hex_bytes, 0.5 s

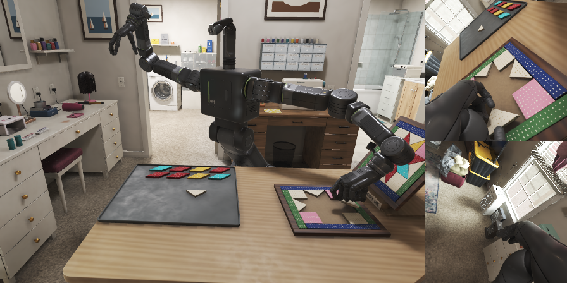R -433 39 1368, 0 100 0, -67 0 -74, 96, tips 15 -12 123, 21 106 124, 4 106 125, -13 107 122, -28 104 102. L 452 486 741, -1 100 1, 100 1 -3, 20, tips 16 -22 106, 17 -71 108, 6 -43 70, -10 -41 63, -21 -39 56. Base. Camera 514, 0 35 94, 100 -1 0

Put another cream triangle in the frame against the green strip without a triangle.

8008008008008008000008008008008008008008008008008008008008008008008038078197FE803812D0A800800800800800800800800800800800800800800800800800800
